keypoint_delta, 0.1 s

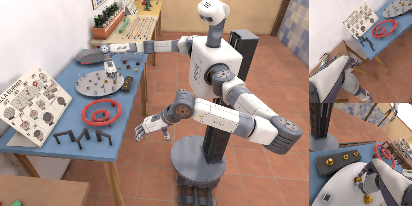R -297 769 1229, 0 100 0, 41 0 -91, 7, tips 16 33 125, 16 63 125, 7 45 69, -10 42 62, -21 41 56. L -7 597 526, 0 100 0, 98 0 -20, 96, tips 15 12 123, 21 -106 124, 4 -106 125, -13 -107 122, -28 -104 102. Base. Camera 819, 0 63 78, 100 1 0

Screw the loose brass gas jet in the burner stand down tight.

R500500500498500504502500496t493499500i506501500m500500500l500500500 L500500500 B500500500
